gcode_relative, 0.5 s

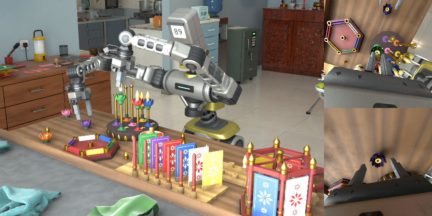R 492 -295 65, -4 20 -98, -97 -22 0, 70. L 454 -73 245, 5 -20 -98, -97 -22 0, 15. Base. Camera 1665 1308 680, -70 -66 -29, -68 73 -1

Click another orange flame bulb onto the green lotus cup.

T2 G91 G1 X0.2 Y0.3 Z-27.4 A0.0 B0.0 C0.0 S0.0
